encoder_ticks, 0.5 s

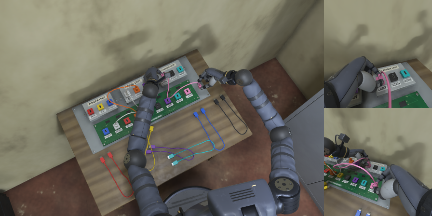R joints 50 32 -31 86 68 -71 28, 635 -135 147, -12 55 -82, 98 21 -1, 2, tips 15 36 124, 16 61 125, 7 45 63, -10 43 56, -22 42 51. L joints 61 8 -48 52 37 -48 58, 771 18 69, 15 -56 -82, -97 -24 -1, 3, tips 16 -34 124, 16 -59 125, 7 -45 63, -10 -43 56, -22 -41 51. Torso joints 663. Base. Camera 102 250 1489, 33 -12 -94, -28 -96 3
2618,2409,1695,3026,2818,1241,2362,2,15,36,124,16,61,125,7,45,63,-10,43,56,-22,42,51,2737,2137,1505,2641,2469,1505,2709,3,16,-34,124,16,-59,125,7,-45,63,-10,-43,56,-22,-41,51,663,0,0,2048

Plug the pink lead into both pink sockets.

2621,2407,1694,3019,2818,1241,2360,0,19,68,108,23,28,107,7,45,63,-10,43,56,-22,42,50,2723,2131,1507,2615,2476,1531,2695,0,20,-67,108,23,-26,107,7,-45,63,-11,-42,56,-21,-41,51,662,0,0,2048
